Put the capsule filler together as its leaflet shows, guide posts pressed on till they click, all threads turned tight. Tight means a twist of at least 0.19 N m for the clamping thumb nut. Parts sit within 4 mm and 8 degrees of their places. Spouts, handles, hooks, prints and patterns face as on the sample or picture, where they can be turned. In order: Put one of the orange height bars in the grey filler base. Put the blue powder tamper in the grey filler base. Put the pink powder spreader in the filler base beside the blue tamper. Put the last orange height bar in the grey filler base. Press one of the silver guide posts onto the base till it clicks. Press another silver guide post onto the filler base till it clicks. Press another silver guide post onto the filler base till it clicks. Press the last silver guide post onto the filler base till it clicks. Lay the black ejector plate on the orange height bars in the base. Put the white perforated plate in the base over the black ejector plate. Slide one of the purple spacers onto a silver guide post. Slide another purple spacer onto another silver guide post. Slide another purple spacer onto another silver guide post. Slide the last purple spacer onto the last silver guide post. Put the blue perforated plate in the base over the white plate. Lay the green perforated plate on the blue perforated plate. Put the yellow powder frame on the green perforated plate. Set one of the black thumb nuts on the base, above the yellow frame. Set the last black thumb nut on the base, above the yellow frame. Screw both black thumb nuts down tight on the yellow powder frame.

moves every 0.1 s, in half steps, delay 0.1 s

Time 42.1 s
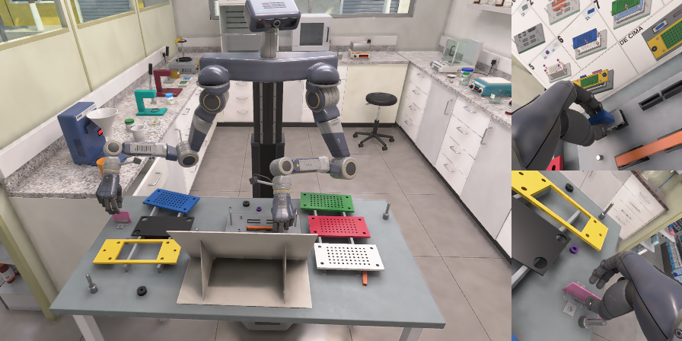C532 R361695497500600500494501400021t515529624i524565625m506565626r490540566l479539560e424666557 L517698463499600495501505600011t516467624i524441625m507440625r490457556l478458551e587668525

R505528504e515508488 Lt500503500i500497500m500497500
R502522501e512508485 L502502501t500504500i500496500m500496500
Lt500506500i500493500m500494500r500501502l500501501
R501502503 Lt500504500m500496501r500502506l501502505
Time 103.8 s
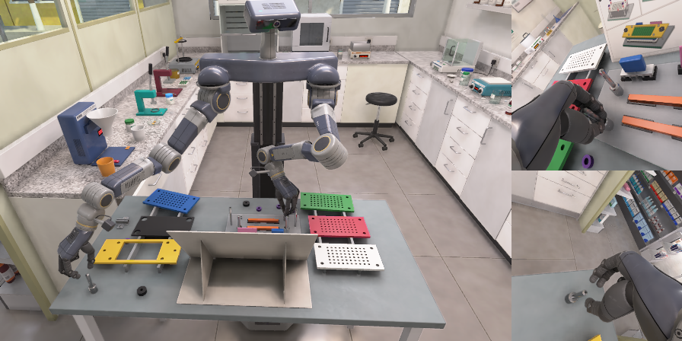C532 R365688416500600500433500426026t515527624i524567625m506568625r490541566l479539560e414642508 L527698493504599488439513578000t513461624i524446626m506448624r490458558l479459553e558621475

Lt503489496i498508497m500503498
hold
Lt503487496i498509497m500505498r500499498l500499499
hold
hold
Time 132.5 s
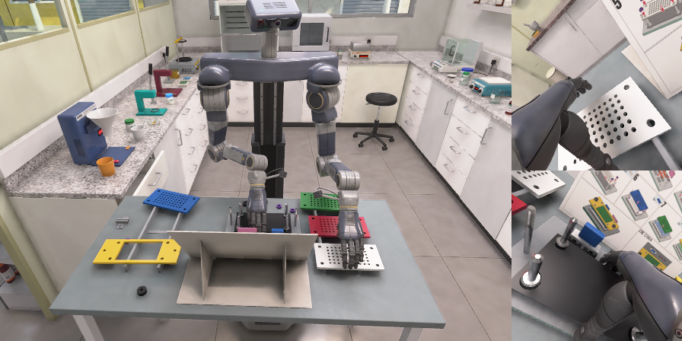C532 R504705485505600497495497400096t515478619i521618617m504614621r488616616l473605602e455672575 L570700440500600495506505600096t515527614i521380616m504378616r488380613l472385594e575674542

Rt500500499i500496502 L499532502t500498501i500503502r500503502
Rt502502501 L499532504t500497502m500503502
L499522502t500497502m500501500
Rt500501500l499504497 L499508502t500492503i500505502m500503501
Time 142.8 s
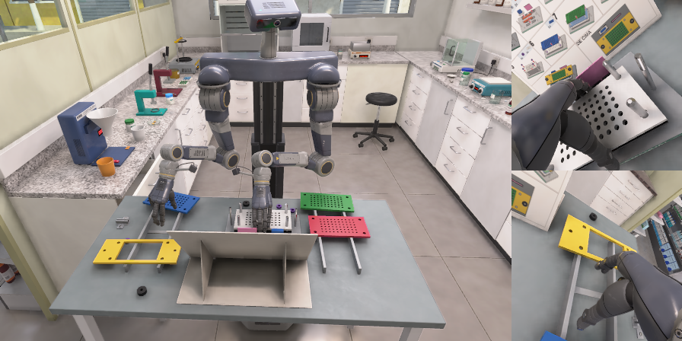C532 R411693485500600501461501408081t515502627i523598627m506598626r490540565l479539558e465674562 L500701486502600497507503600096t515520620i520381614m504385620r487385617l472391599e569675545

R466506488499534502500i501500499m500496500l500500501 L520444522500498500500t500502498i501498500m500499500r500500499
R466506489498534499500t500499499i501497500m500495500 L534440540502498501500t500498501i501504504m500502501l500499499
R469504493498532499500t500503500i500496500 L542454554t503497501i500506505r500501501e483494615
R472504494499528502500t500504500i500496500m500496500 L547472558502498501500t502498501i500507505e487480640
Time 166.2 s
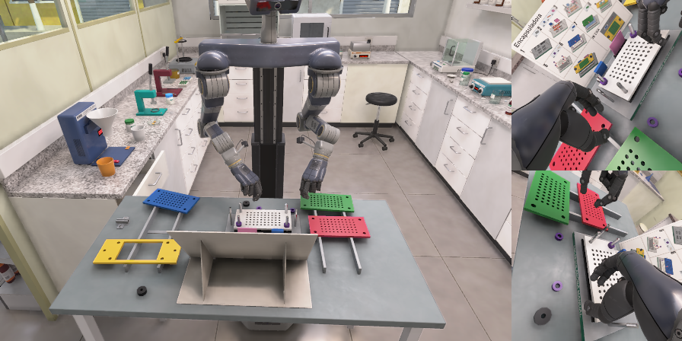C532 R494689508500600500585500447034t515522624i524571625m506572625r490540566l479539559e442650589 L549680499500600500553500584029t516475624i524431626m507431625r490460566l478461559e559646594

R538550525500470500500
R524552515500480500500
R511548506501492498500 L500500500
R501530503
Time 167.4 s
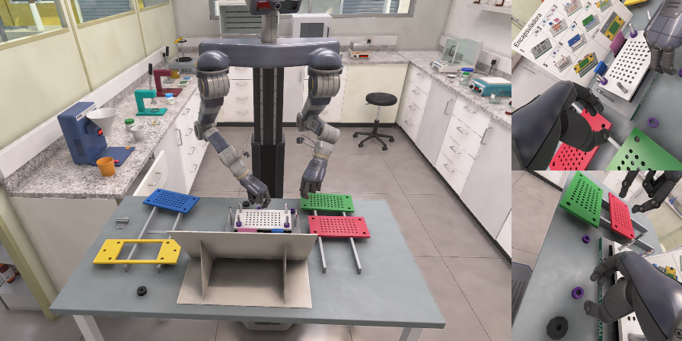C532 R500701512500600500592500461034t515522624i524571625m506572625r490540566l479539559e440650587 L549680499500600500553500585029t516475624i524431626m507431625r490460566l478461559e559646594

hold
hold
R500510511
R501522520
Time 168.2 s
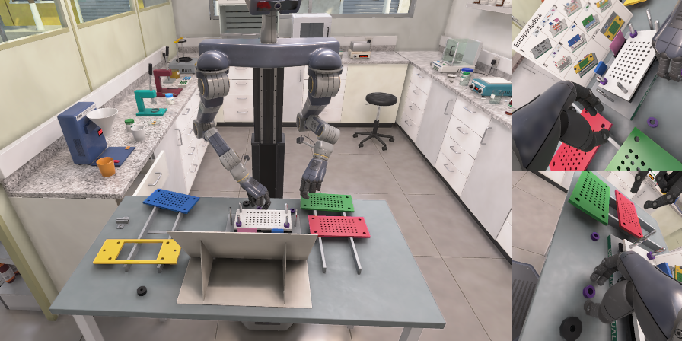C532 R500708515500600501592501462034t515522624i524571625m506572625r490540566l479539559e439649589 L549680499500600500553500585029t516475624i524431626m507431625r490460566l478461559e559646594

R500512500
R500504500
Rt500504500i500496500m500496500
Rt500505500m500495500
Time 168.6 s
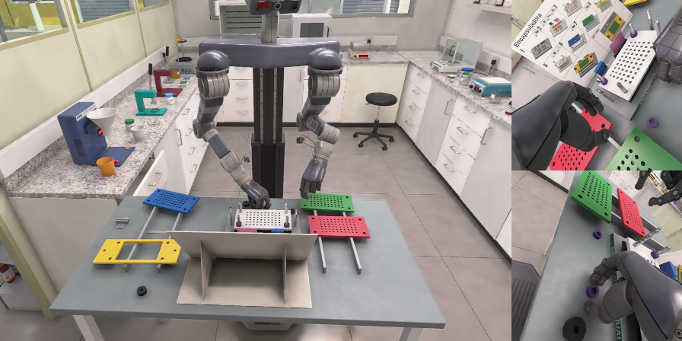C532 R500709515500600500592500462034t515522624i524571625m506571625r490540566l479539559e439649589 L549680499500600500553500585029t516475624i524431626m507431625r490460566l478461559e559646594

Ri500495500
Rt500505500i500495500m500495500
Rt500506500i500495500m500495500
Ri500495500m500495500
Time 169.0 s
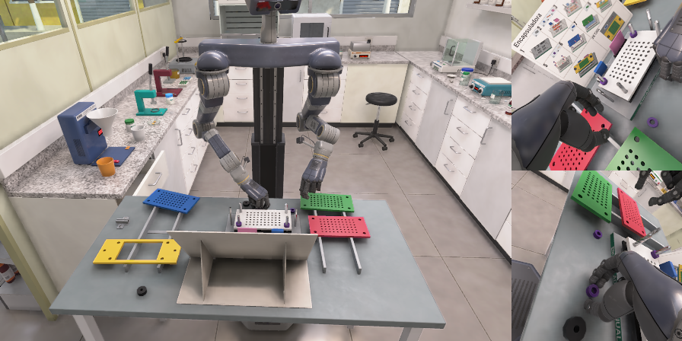C532 R500709515500600500592501462025t515525625i524564625m506564625r490540566l479539559e439649589 L549680499500600500553500585029t516475624i524431626m507431625r490460566l478461559e559646594

Rt500506500i500495500m500495500
Rt500507499i500495500m500495500
Rt500507499i500495500m500495500
Rt500503499i500495500m500498500
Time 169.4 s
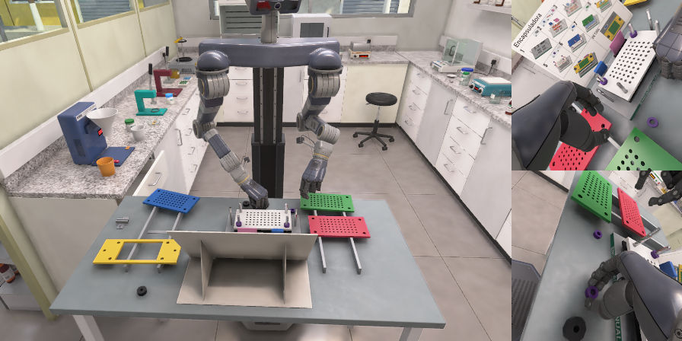C532 R500709515499600500592501462017t515528625i524559626m506559626r490540566l479539559e439649589 L549680499500600500553500585029t516475624i524431626m507431625r490460566l478461559e559646594

Rt500506499i500498499m500499499
Rt501510497i499497498m500497498r500500499l500501499
Rt501515496i499496498m500495497r500500497l501500497
hold
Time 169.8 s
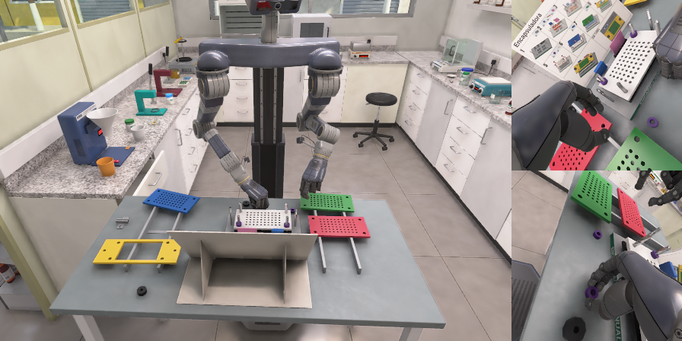C532 R500709515500600500592501462015t515529624i524558625m506559625r490540565l479539558e439649589 L549680499500600500553500585029t516475624i524431626m507431625r490460566l478461559e559646594

Rr500500497l501501497
Rr500500497l501500497
hold
Rr500500497l500500498
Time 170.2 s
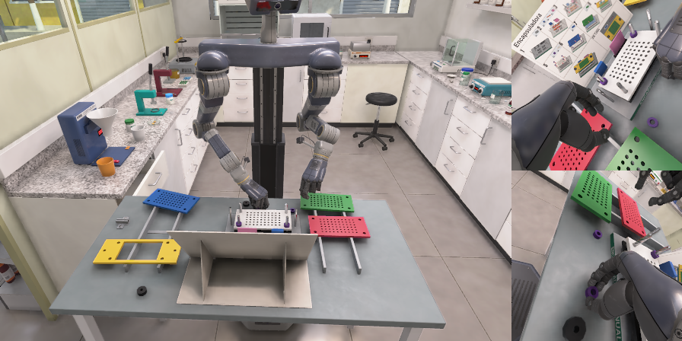C532 R500709515500600500592500462015t515529624i524558625m507559625r491540561l480539554e439649589 L549680499500600500553500585029t516475624i524431626m507431625r490460566l478461559e559646594

hold
R500498500r499501497l500501498 L499500502
R500482500 L490500509
R497458497500502500500 L482500519
R486434486500504500500i498494498r500501498l500501499 L478502524
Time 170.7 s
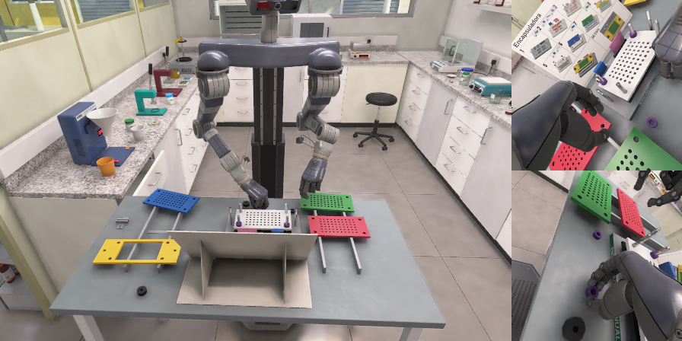C532 R500707515500600500592501462014t515530624i524558625m507559625r490541558l479540552e439649589 L547680500500600500553500585029t516475624i524431626m507431625r490460566l478461559e559643597

R475422474499506497500 L479500522
R460428458499510497500 L486500514
R448438445500514500500
R446448438502516501500t502512497r500502499l500501499
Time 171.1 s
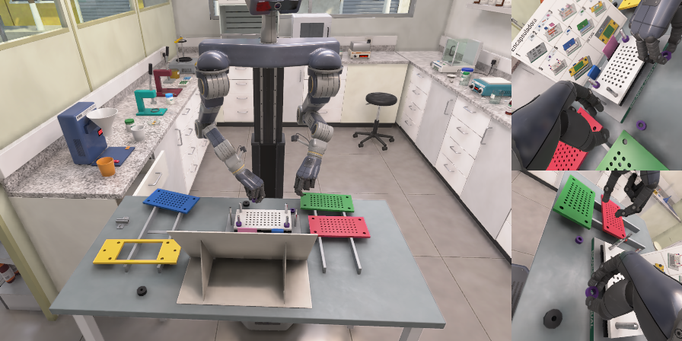C532 R493691508501600500590499456014t515530624i523558625m507559625r490542556l478541551e443651587 L544680504500600500553500585029t516475624i524431626m507431625r490460566l478461559e559640601

R449458441502514501500
R459474455500512500500t502510497i499495498
R471488470499508502500t501508498i500496499m499496499
R486496486
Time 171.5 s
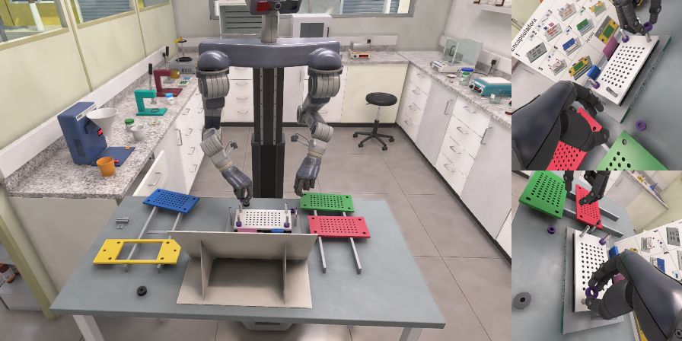C532 R483683496501600500585499447015t516530624i523559625m507559625r490543556l478542551e450657578 L544680504500600500553500585029t516475624i524431626m507431625r490460566l478461559e559640600

hold
Rm500496498r500500501l500500501
hold
hold
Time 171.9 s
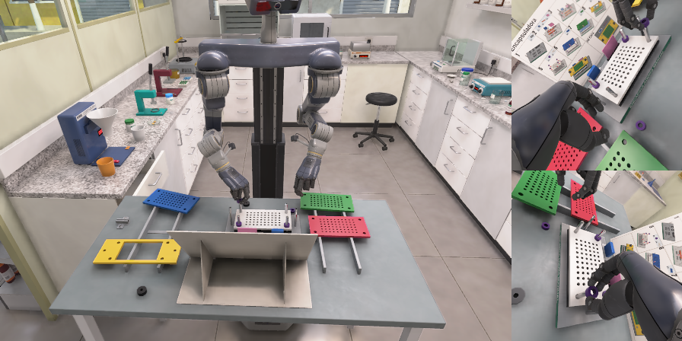C532 R482683495500600500585500447015t515530624i524559626m506559625r490543556l478542551e450657578 L544680504500600500553500585029t516475624i524431626m507431625r490460566l478461559e559640600

R500500500
R500502500501500498500
R502506501502500494500
R502510501502500494500
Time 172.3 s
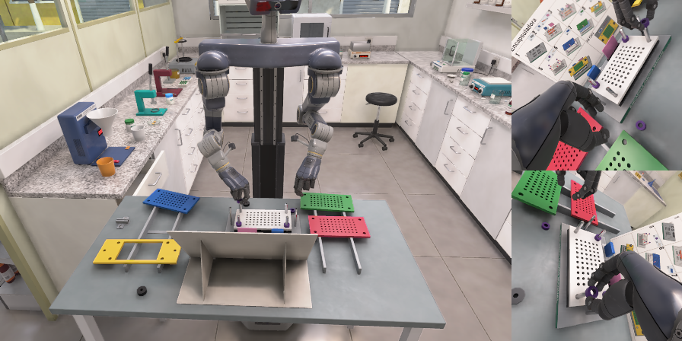C532 R482684495501600501585499447015t515530624i524559626m506559625r490543557l478542551e450657578 L544680504500600500553500585029t516475624i524431626m507431625r490460566l478461559e559640600

R500510500
R500510500
R500512500
R501518503
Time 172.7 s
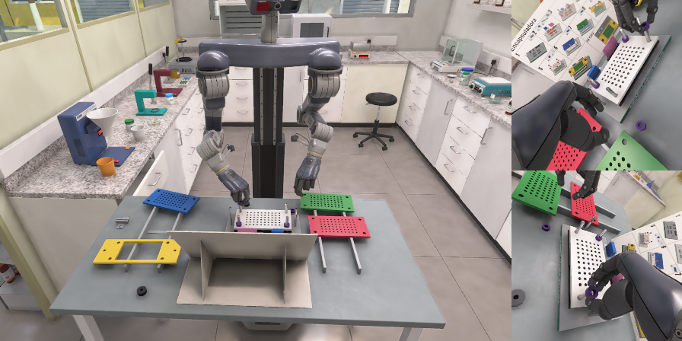C532 R482686495503600501585498447015t515530624i524559626m506559625r490543557l478542551e450657578 L544680504500600500553500585029t516475624i524431626m507431625r490460566l478461559e559640600

R501526503
R500532500
R500532500
R499528502
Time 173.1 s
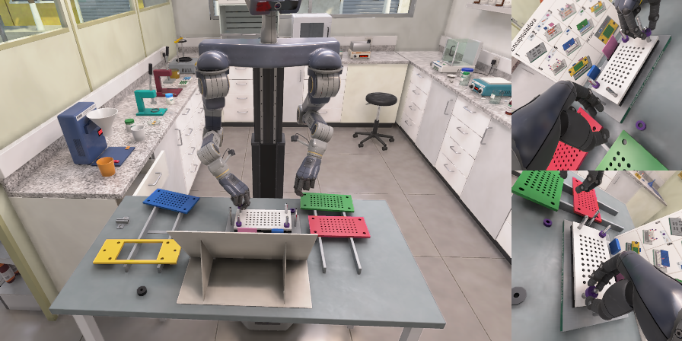C532 R482692495503600501585498447015t515530624i524559626m506559625r490543557l478542551e449656580 L544680504500600500553500585029t516475624i524431626m507431625r490460566l478461559e559640600

R499522502
R500514500t500508498i498495498
R502506501
hold
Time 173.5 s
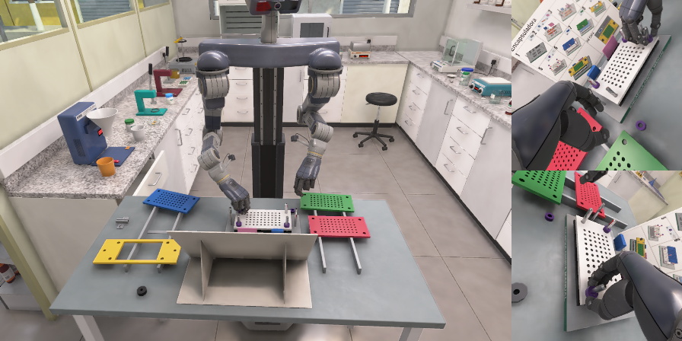C532 R482696495503600501585498447015t515529624i524558625m506559625r490543557l478542551e449656581 L544680504500600500553500585029t516475624i524431626m507431625r490460566l478461559e559640600

Rt500510498
Rt501511497i499495498m500495498
Rt500506499i500497499m500498499 L496506505501500498500
Rt500500499i500500501m499500500 L488516515
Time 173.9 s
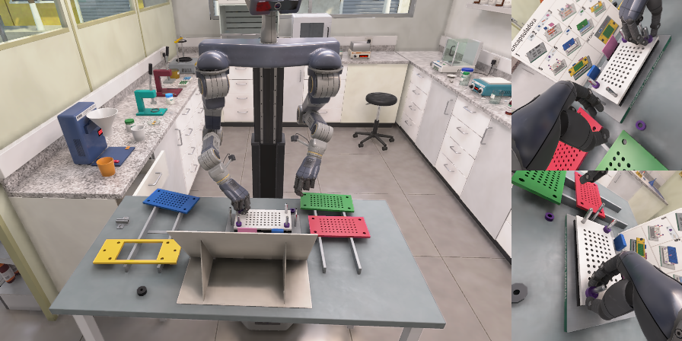C532 R483696495503600501585498447015t515529624i523558625m506559625r490543557l478542551e449655581 L544680504500600500553500585029t516475624i524431626m507431625r490460566l478461559e559639601

Rt500498500i500502500m500502500 L482530521
Rt500497500i500503500m500503500 L479548522
Rt500496500i500504499m500504500 L483560517
Rt500493500i500509500m500508500r500499502l500499501 L492564510
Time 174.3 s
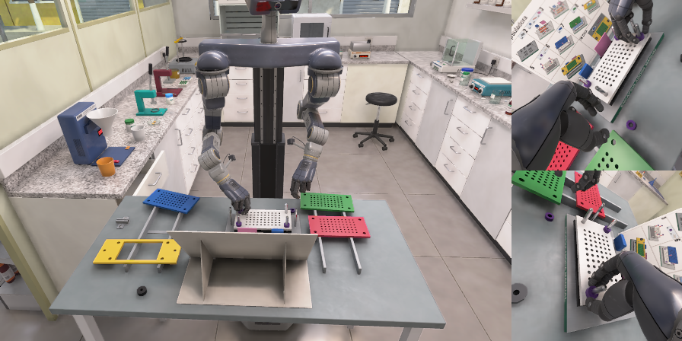C532 R483696495503600501585498447019t515528624i524561625m506562625r490543557l478542551e449656581 L540689508501600500553499585029t516475624i524431626m507431625r490460566l478461559e560634605

R497488501t500492500l501497503 L497558503
R497468501t500493500r500497504l500499503 L500546500
R490446503498506499500t500500501r500499503l501498504 L502528501
R475430510498514499500t500503500m501501500r500497504l501499505 L502512501
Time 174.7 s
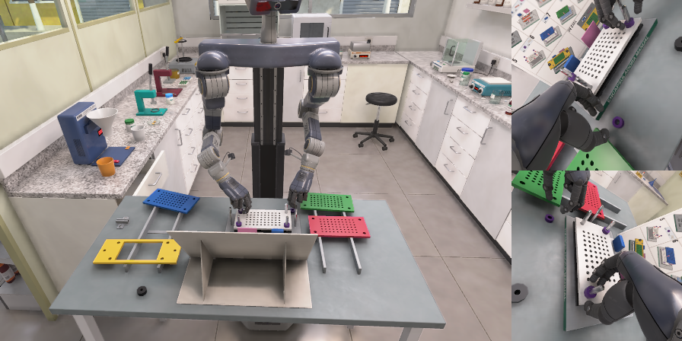C532 R482691495503600501584498446034t515520624i523569626m506569625r490541560l478540554e449656581 L539700509500600500553499585029t516475624i524431626m507431625r490460566l478461559e562635605

R457442518500524500500r500498503l501499504
R442472524500530500500t500502500r500499503l500500502
R435498527500534500500l500500502 L499498502500498500500
R432510528500536500500l500500501
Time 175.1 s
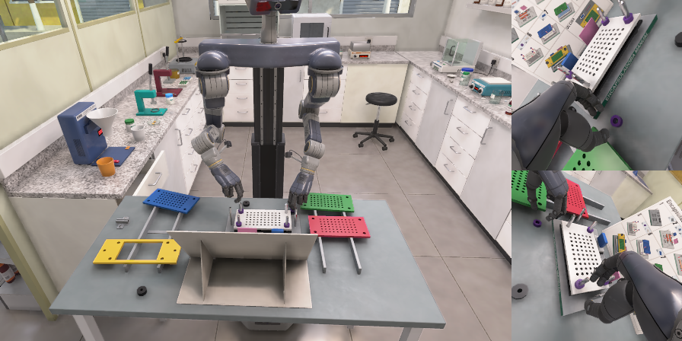C532 R472682499503600499572497431031t515524624i523569626m507570625r490539564l479539558e451651590 L539701509501600500553500585029t516475624i524431626m507431625r490460566l478461559e561635605

R433512526500536500500r500501502
R433512525499536502500
R433514525499536502500
R433514526499536502500
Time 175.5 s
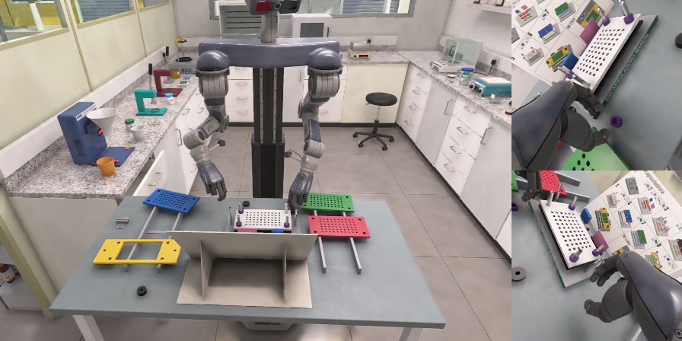C532 R457684505503600498551497414031t515524624i523569626m507570625r490540566l479539559e457643601 L539701509501600500553500585029t516475624i524431626m507431625r490460566l478461559e561635605

R435514527499536502500
R435512527500534500500
R433514526500534500500
R433514525499536502500
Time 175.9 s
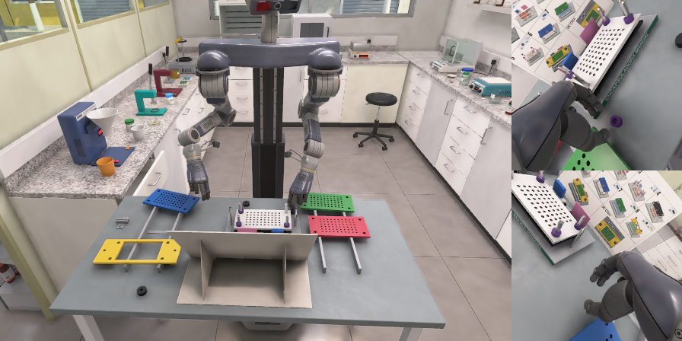C532 R442687511502600497526497403031t515524624i523569626m507570625r490540566l479539559e464639606 L539701509501600500553500585029t516475624i524431626m507431625r490460566l478461559e561635605

R433514525499536502500
R433512525499536502500
R433512526499536502500
R433512526499536502500
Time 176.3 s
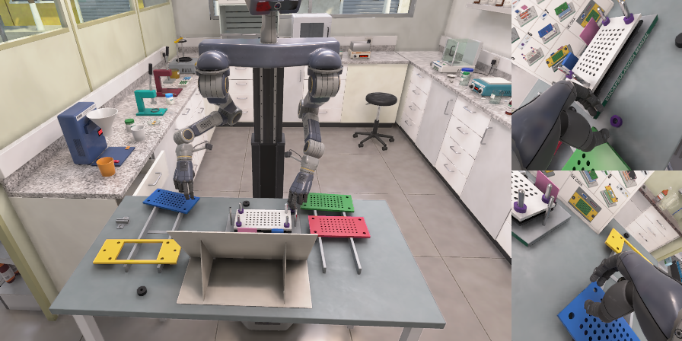C532 R427690516501600496498496400031t515524624i523569626m507570625r490540566l479539559e471638605 L539701509501600500553500585029t516475624i524431626m507431625r490460566l478461559e561635605

R435514525500534500500
R439512522500532500500
R448510519499528502500
R460508515499522502500
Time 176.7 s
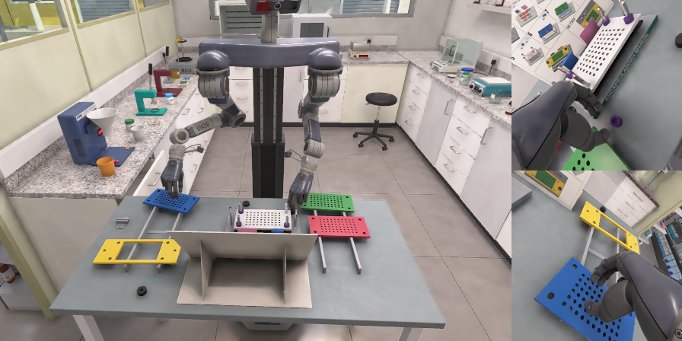C532 R413693521500600496473496404031t515524624i523569626m507570625r490540566l479539559e474641601 L539701509501600500553500585029t516475624i524431626m507431625r490460566l478461559e561635605

R475504510499514502500
hold
hold
R501500498500500500500
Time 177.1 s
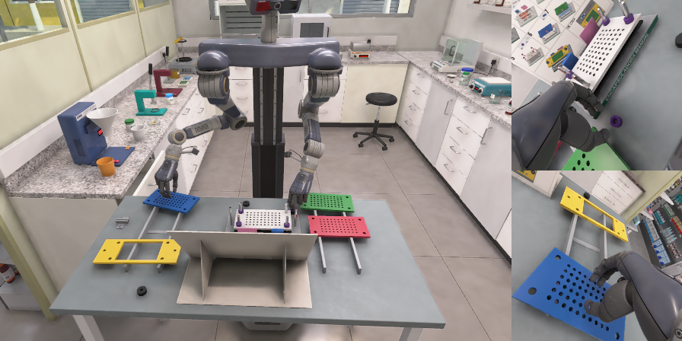C532 R408694523499600495465495407031t515524624i523569626m507570625r490540566l479539559e474642600 L539701509501600500553500585029t516475624i524431626m507431625r490460566l478461559e561635605

R500500500
hold
hold
L503502499
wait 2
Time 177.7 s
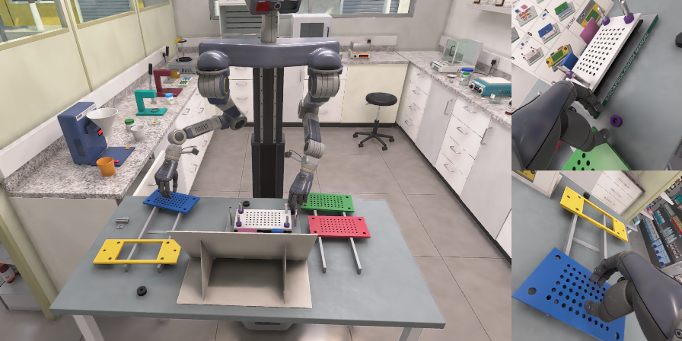C532 R408694523499600495465495407031t515524624i523569626m507570625r490540566l479539559e474642600 L539701509501600500553499585029t516475624i524431626m507431625r490460566l478461559e561635605

hold
L492510505t499502500i500498500m500498500e493496502
L485522512499502502500i500497500e492494504
L485528512e499496504
L488528509t500501500i500499500
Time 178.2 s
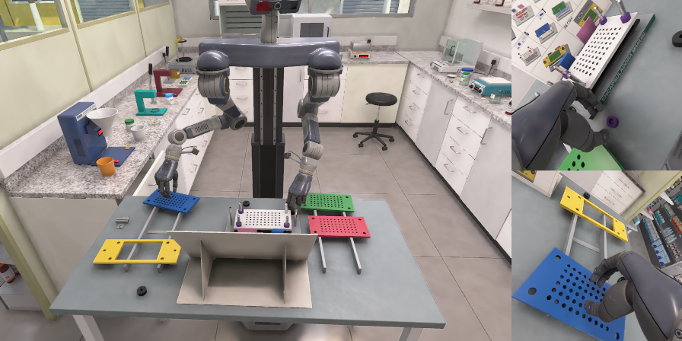C532 R408694523499600495465495406031t515524624i523569626m507570625r490540566l479539559e474642600 L537705511500600500553500585033t515477624i524429626m507429625r490460566l478461559e560635605

L494526504
L500522500
L503512499
Lm499498501
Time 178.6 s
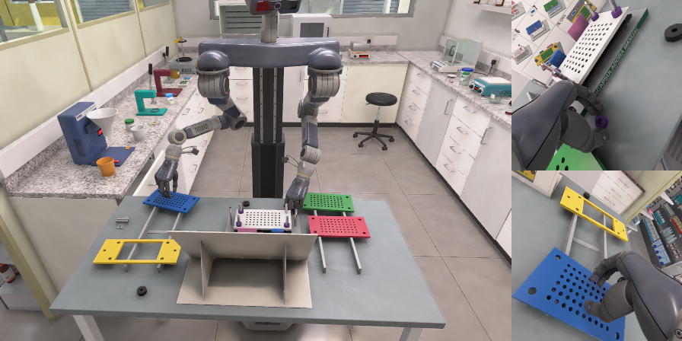C532 R408694523499600495465495406031t515524624i523569626m507570625r490540566l479539559e474642600 L536709511500600500554500584033t515477624i524429626m507431624r490460566l478461559e561635605

Lm499497501
Lt500496500i500505500m499502501
Lt500495500i500506500m500504500
Li500506500m500504500
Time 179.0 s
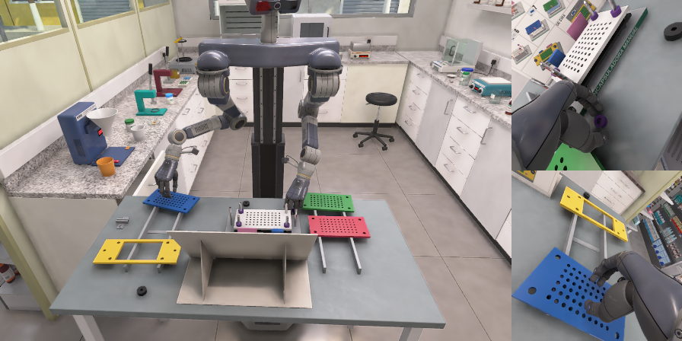C532 R408694523499600495465495406031t515524624i523569626m507570625r490540566l479539559e474642600 L536709511500600500554500584029t515476624i524432626m506432625r490460566l478461559e561635605

L501504498t500495500i500506500m500505500
Lt500495500i500506500m500505500
Lt500494500i500506500m500505500
Lt500493500i500506500m500505500
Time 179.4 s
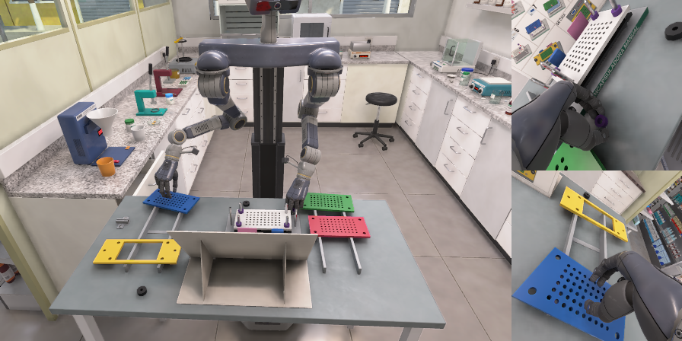C532 R408694523499600495465495406031t515524624i523569626m507570625r490540566l479539559e474642600 L536709511500600500554500584020t515474625i524439626m506438625r490460566l478461559e561635605

Lt500492499i500506499m500505500
Lt500491499i500506500m500505500
Lt500494498i499502499m500501499
Lt501489497i499503498m500502498r500500499l501500499
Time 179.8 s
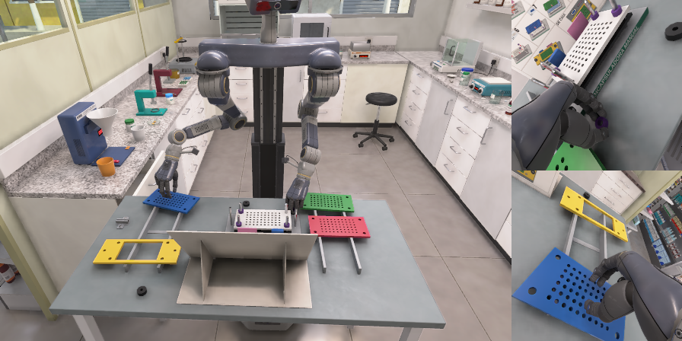C532 R408694523499600495465495406031t515524624i523569626m507570625r490540566l479539559e474642600 L536709511500600500553500585015t515473625i524444626m506442626r490460566l478461559e561635605

Lt501485496i498504498m500504498r500500497l501500497
Lt501484496i499505498m499505498
Li499506498r500500497
Lm499506497r500500497l501499498
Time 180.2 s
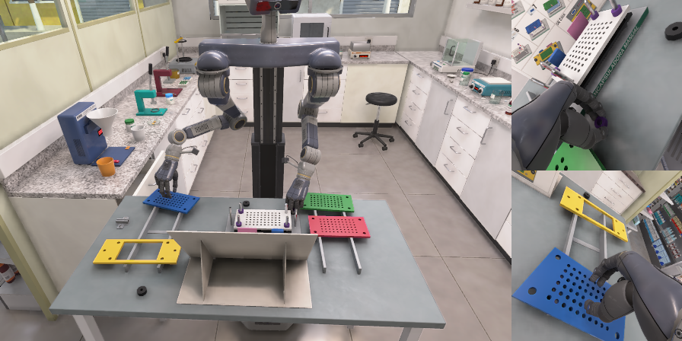C532 R408694523499600495465495406031t515524624i523569626m507570625r490540566l479539559e474642600 L536709511500600500553500584014t515471625i524443625m506441625r490460563l479461557e561635605

Ll501499498
Lr500500497l501499498
L500500500r500500497l500500498
L501484498
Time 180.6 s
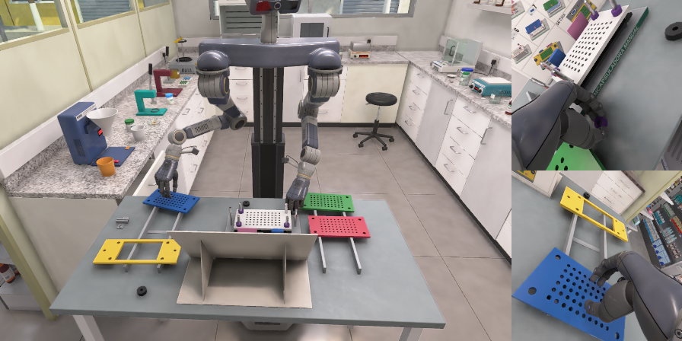C532 R408694523499600495465495406031t515524624i523569626m507570625r490540566l479539559e474642600 L536709511500600500554500584013t515471625i524443625m506441625r490460560l479460554e561635605

L501462498t501488497i499505498m500505498r500499497l500500498
L500440496500504500500t501490498i499504499m500504499
L495424490500508500500
L491420479500516500500m500505498r499499499l500499499
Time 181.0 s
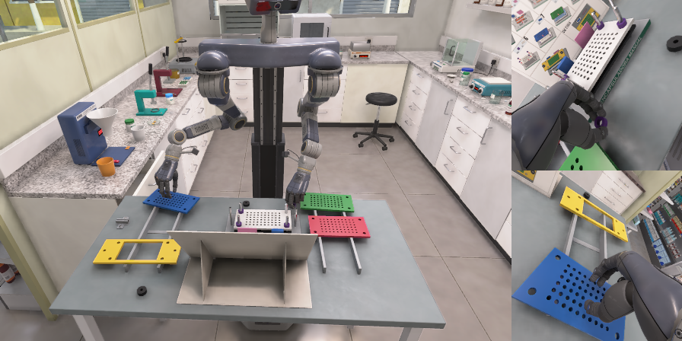C532 R408694523499600495465495406031t515524624i523569626m507570625r490540566l479539559e474642600 L536697510500600500556500583014t515471625i524443626m506441626r490459557l479460552e561634606

L486426469500526500500r499498499
L481444463502530501500t502489497i499506498m500506497
L481462459502532501500t501490497i499505498l500499499
L481470459500532500500m500505498
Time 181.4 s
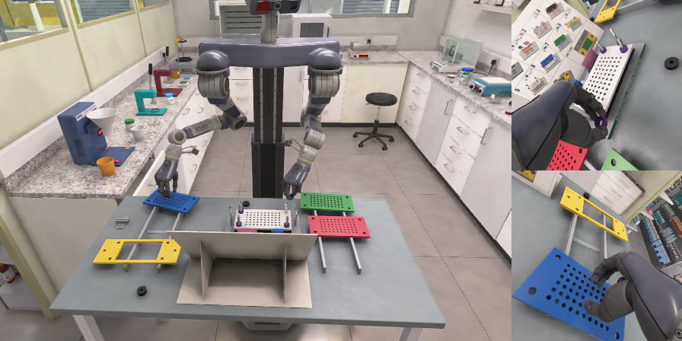C532 R408694523499600495465495406031t515524624i523569626m507570625r490540566l479539559e474642600 L532684503500600500572500569014t515471625i524443626m506441625r490458556l478459551e565647592

L482474461500532500500
L481480463500532500500
L485486467500528500500
L491506478500518500500
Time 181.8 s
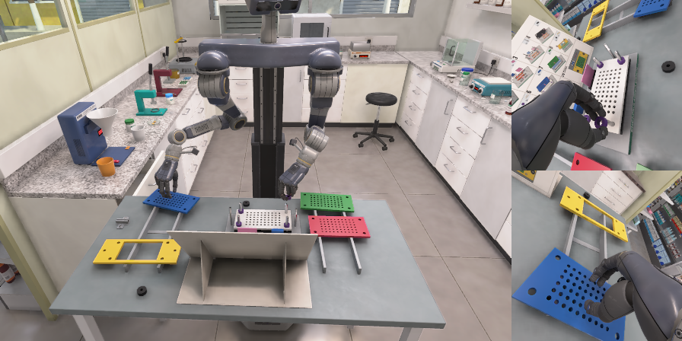C532 R408694523499600495465495406031t515524624i523569626m507570625r490540566l479539559e474642600 L528680494500600500586500550014t515471625i524443625m506441625r490457556l478458551e566657574

L495524490500508500500
L497520497
hold
L501500503
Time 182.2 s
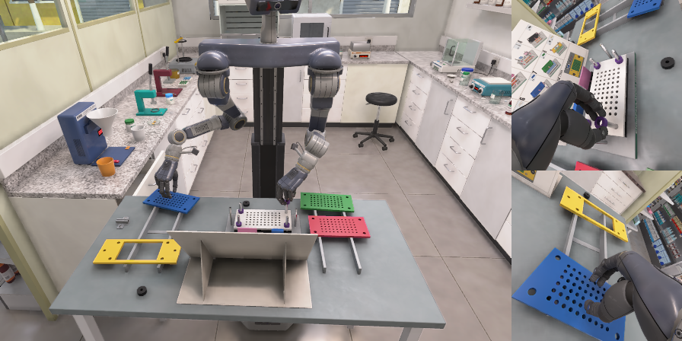C532 R408694523499600495465495406031t515524624i523569626m507570625r490540566l479539559e474642600 L527683493500600500588500547014t515471625i524443625m506441625r490457556l478458551e566658572

hold
hold
L500506500499502502500
L499510502
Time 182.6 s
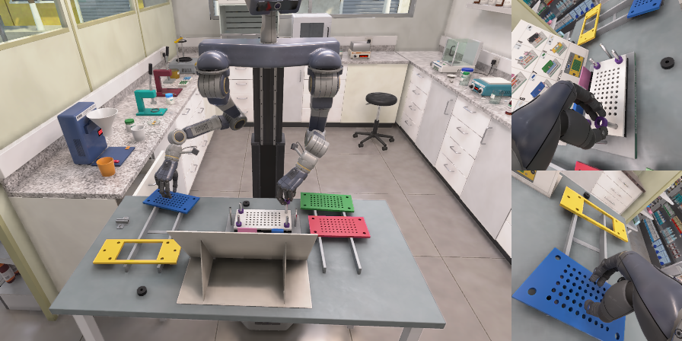C532 R408694523499600495465495406031t515524624i523569626m507570625r490540566l479539559e474642600 L527684493500600500588500547014t515471625i524443625m506441625r490457556l478458551e566658573

L499512504
L499512502
L500512500
L502514501t502490498
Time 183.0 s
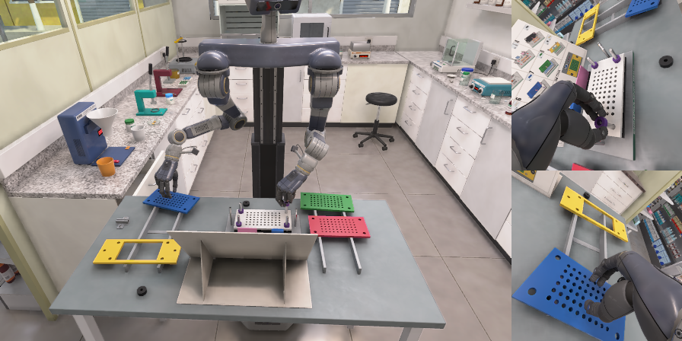C532 R408694523499600495465495406031t515524624i523569626m507570625r490540566l479539559e474642600 L527686493500600500589501546014t515471625i524443625m506441625r490457556l478458551e566657574

L502522501
L502530501
L499532502
L499530502
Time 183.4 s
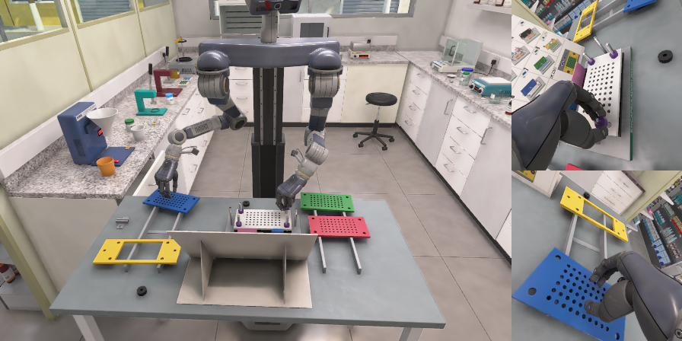C532 R408694523499600495465495406031t515524624i523569626m507570625r490540566l479539559e474642600 L527692493500600500589500546014t515471625i524443625m506441625r490457556l478458551e566657576

L500524500
L502518501
L502510501
hold
